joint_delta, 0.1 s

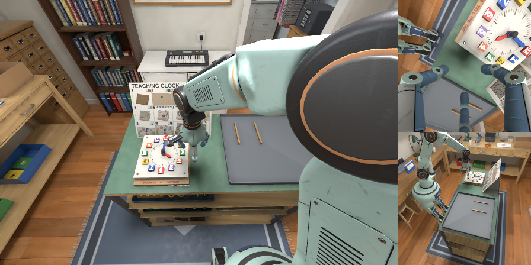R joints -31 16 108 -4 51 27, 385 232 195, 0 0 -100, 99 11 0, 70, tips 0 -43 146, 37 21 146, -37 21 145. Torso joints 304. Base. Head 0 50. Camera 47 210 702, 64 0 -77, 0 -100 0

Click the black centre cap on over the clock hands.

done
